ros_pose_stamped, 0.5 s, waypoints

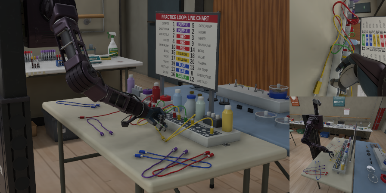R 438 -304 41, 58 -49 -66, 70 71 9, 13, tips 13 21 105, 13 57 105, 5 37 62, -8 34 55, -18 33 50. Base. Camera -391 -1607 526, 48 85 -22, 87 -49 0
pose: {position: {x: 0.4375, y: -0.3042, z: 0.0414}, orientation: {x: 0.365, y: 0.834, z: -0.117, w: 0.398}}
gripper: {position: 0.0134}
thumb: {thumb_x: 0.0127, thumb_y: 0.0210, thumb_z: 0.1049}
index: {index_x: 0.0128, index_y: 0.0572, index_z: 0.1048}
middle: {middle_x: 0.0053, middle_y: 0.0369, middle_z: 0.0624}
ring: {ring_x: -0.0081, ring_y: 0.0339, ring_z: 0.0554}
little: {little_x: -0.0181, little_y: 0.0325, little_z: 0.0501}
base: {forward: 0.0000, left: 0.0000, turn_left: 0.000}

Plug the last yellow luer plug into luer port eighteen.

pose: {position: {x: 0.4312, y: -0.3045, z: 0.0432}, orientation: {x: 0.558, y: 0.718, z: -0.215, w: 0.356}}
gripper: {position: 0.0139}
thumb: {thumb_x: 0.0128, thumb_y: 0.0211, thumb_z: 0.1049}
index: {index_x: 0.0127, index_y: 0.0573, index_z: 0.1047}
ring: {ring_x: -0.0081, ring_y: 0.0340, ring_z: 0.0554}
little: {little_x: -0.0180, little_y: 0.0325, little_z: 0.0502}
